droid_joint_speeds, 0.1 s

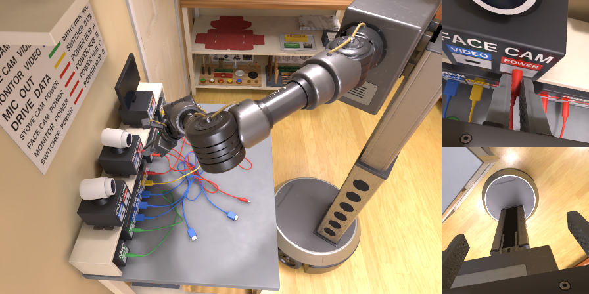R joints 141 23 -80 131 -74 54 -149, 293 -119 512, 0 0 -100, 0 -100 0, 110. L joints 82 76 -109 108 -37 -47 -41, 521 580 149, 58 38 -72, 55 -84 0, 11. Torso joints 891. Base. Camera -54 916 924, 39 -50 -78, -80 -60 -1

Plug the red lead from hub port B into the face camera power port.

[0.00, 0.00, 0.00, 0.00, 0.00, 0.00, 0.00, 0.00, -0.01, 0.00, 0.00, 0.01, 0.02, -0.02, -0.01, 0.76, 0.000, 0.000, 0.000, 0.00]
